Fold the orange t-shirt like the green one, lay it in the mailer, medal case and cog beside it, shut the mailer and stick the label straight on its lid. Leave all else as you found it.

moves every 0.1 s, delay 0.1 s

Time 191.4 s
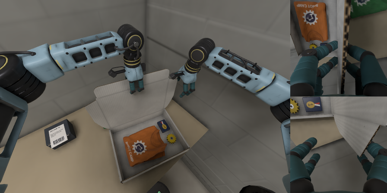C549 R546601354493598520465479591080t518452631i519548631m481548631r481452631e602559288 L489590339500600500462500592000t518506630i519494630m481494630r481506630e425540296 E497549

R505500491500497500500 Li500532476
R506500488
R507500486
R506500483
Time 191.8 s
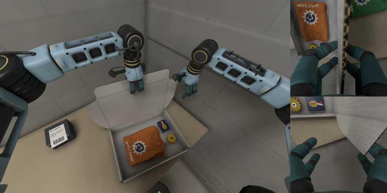C549 R547601351492598520463479590082t518452631i519551631m481548631r481452631e605559286 L489590339500600500462500592000t518506630i519494630m481494630r481506630e425540297 E497549

R505500482i500497500
R503500483i500496500
R501499484i500495500 Lm500533476r500470478
R498499487i500494501
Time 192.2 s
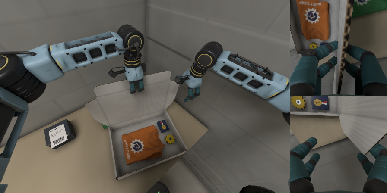C549 R549601346492598520463479590083t518452631i519551630m481548631r481452631e608559283 L489590339500600500463500593000t518507630i519494630m481492631r481504629e425540297 E497549

R498499489i500494501 Li500531477r500471480
R497499492i500493501
hold
Ri500493501
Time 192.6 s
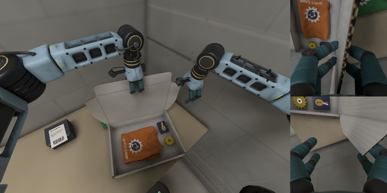C549 R549601344492598520464479591082t518452631i519550631m481548631r481452631e609559282 L489590339500600500463500593000t518507630i519495630m481491631r481504629e425540297 E497549

hold
Ri500493501 Lt501478487m500535475r500473481
Ri500493501
Rt500501500i500495501m500499500r500502500
R497497500499499501500t500505500i500491500m500493500r500508500
R495494503497499503500t500507500i500488500m500489500r500512500
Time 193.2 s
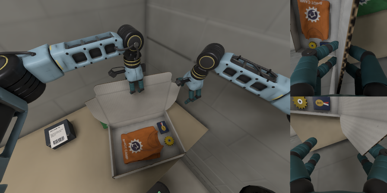C549 R549601344492598519464479591081t518452631i519549631m481548631r481453631e609559282 L489590339500600500463500593000t518507630i519495630m481491631r481504629e425540297 E497549

R494491506495500505500t500510500i500482500m500484500r500516500
R492488509493501507500t500501500i500498500m500500499r500501500
R491486510490502509500t500497500m500505500r500494500
R489486512489502511500t500501500i500499500m500499500r500501500 Li500531478m500536474
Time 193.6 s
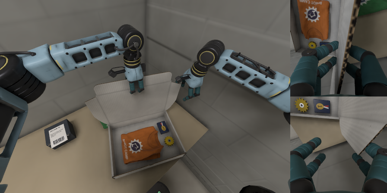C549 R547599346487598513466483592067t518459631i519543631m481537631r481464631e606559285 L489590339500600500463500593000t518507630i519495630m481491631r481504629e425540297 E497549

R488488513487502513500t500507500i500492500m500491500r500508500
R486491514487503513500t500514499i500482499m500479497r500521497
R485494512488503512500t500503500i500496500m500497500r500503500
R485496510489503510500t500505500i500495500m500498500r500502500
